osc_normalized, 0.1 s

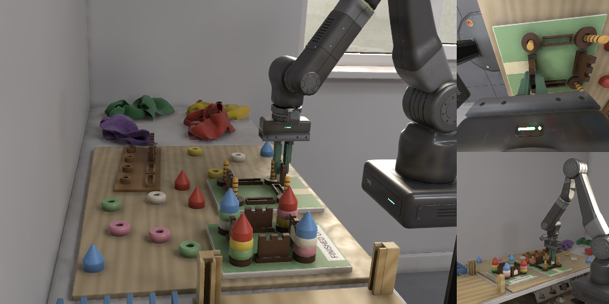R 434 0 906, 0 0 -100, 100 0 0, 10. Base. Camera 796 1190 1339, -18 -93 -31, -98 18 4

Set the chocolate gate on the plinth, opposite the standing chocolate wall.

[0.000, -0.001, -0.009, 0.000, 0.000, 0.000, 0.84, 0.000, 0.000, 0.000]
